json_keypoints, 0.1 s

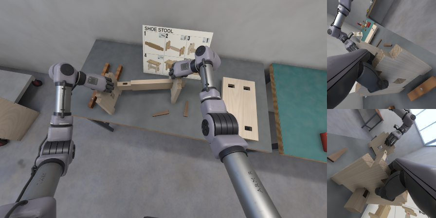R 675 -15 176, 31 22 -93, -24 96 15, 18, tips 15 29 124, 22 62 126, 5 62 125, -12 63 122, -31 62 109. L 549 363 174, 34 -3 -94, 11 99 0, 24, tips 15 -25 124, 22 -65 126, 5 -65 125, -12 -65 122, -32 -64 109. Base. Camera 215 7 831, 36 4 -93, 11 -99 0
{"right": {"points": [637.9, -40.8, 286.9, 679.6, -33.1, 173.1, 670.6, 3.5, 178.7], "thumb": [15.2, 29.1, 123.9], "index": [21.8, 61.9, 125.7], "middle": [5.0, 62.3, 125.5], "ring": [-12.1, 62.5, 122.0], "little": [-31.2, 62.1, 109.0]}, "left": {"points": [508.3, 367.2, 286.5, 551.9, 385.4, 173.9, 547.1, 341.2, 173.7], "thumb": [15.0, -25.3, 124.4], "index": [22.0, -64.6, 125.6], "middle": [5.0, -64.8, 125.4], "ring": [-12.4, -65.3, 121.7], "little": [-31.6, -64.1, 109.0]}, "base": [0.0, 0.0, 0.000]}

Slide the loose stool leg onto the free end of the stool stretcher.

{"right": {"points": [638.0, -42.7, 285.3, 677.6, -27.9, 172.4, 672.2, -5.4, 175.9], "thumb": [18.2, 58.2, 112.9], "index": [20.8, 43.9, 118.7], "middle": [5.0, 52.5, 121.0], "ring": [-13.1, 58.4, 120.7], "little": [-29.3, 59.3, 108.2]}, "left": {"points": [508.2, 366.8, 286.1, 551.4, 382.3, 173.5, 547.3, 343.8, 173.3], "thumb": [15.0, -24.3, 124.4], "index": [21.0, -58.6, 125.6], "middle": [5.0, -59.8, 125.4], "ring": [-12.4, -60.3, 121.7], "little": [-30.8, -60.9, 109.0]}, "base": [0.2, 0.0, 0.000]}
